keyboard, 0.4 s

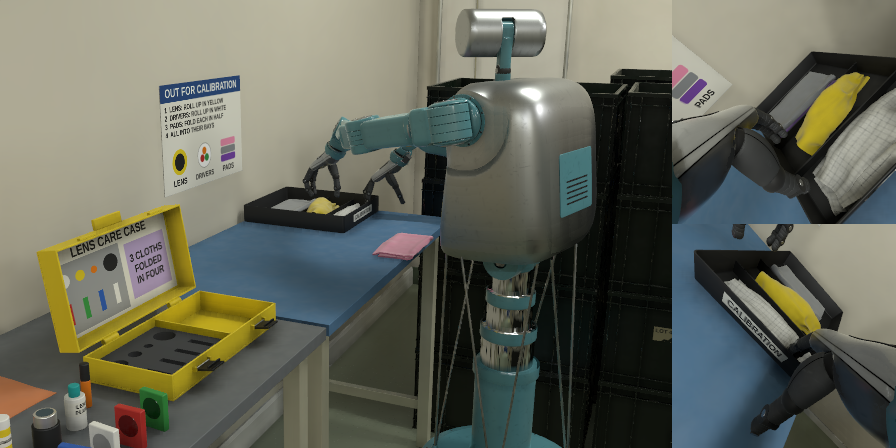R 163 590 2478, 13 99 -6, -95 15 29, 96, tips 16 -12 123, 21 107 124, 4 106 125. L -32 528 2349, 9 100 3, 85 -6 -52, 69, tips 15 -5 125, 21 -89 126, 4 -89 125. Base. Camera 1462, 0 26 97, 100 -1 0

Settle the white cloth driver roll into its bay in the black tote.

R> d4 w6 e1 l1 x1
